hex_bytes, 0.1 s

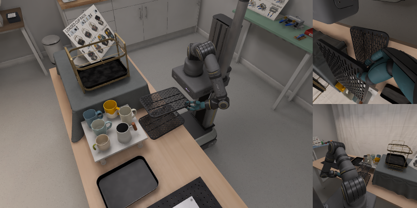R 177 909 828, -96 -22 17, -21 98 7, 3, tips 13 31 104, 17 47 104, 1 46 105. Base. Camera 1095, -1 74 67, 100 1 0

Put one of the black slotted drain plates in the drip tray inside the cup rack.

7E574A8F97F680D7EAFFF800800800800800800800800800800800800
